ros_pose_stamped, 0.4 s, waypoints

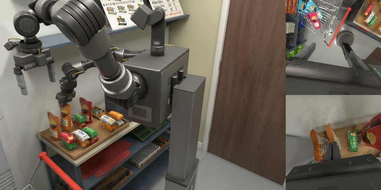R 697 4 1070, 46 -9 -88, -18 -98 0, 2. L 297 448 1474, 0 0 -100, 0 -100 0, 110. Base. Camera -387 957 1822, 42 -79 -45, -88 -47 0
right_pose: {position: {x: 0.6970, y: 0.0043, z: 1.0705}, orientation: {x: 0.966, y: -0.089, z: 0.241, w: 0.022}}
right_gripper: {position: 0.0019}
left_pose: {position: {x: 0.2971, y: 0.4476, z: 1.4745}, orientation: {x: 1.000, y: 0.000, z: -0.001, w: 0.000}}
left_gripper: {position: 0.1100}
base: {forward: 0.0000, left: 0.0000, turn_left: 0.000}

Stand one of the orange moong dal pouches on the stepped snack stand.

right_pose: {position: {x: 0.6950, y: 0.0033, z: 1.0785}, orientation: {x: 0.967, y: -0.084, z: 0.241, w: 0.021}}
right_gripper: {position: 0.0000}
left_pose: {position: {x: 0.2964, y: 0.4476, z: 1.4746}, orientation: {x: 1.000, y: 0.000, z: 0.000, w: 0.000}}
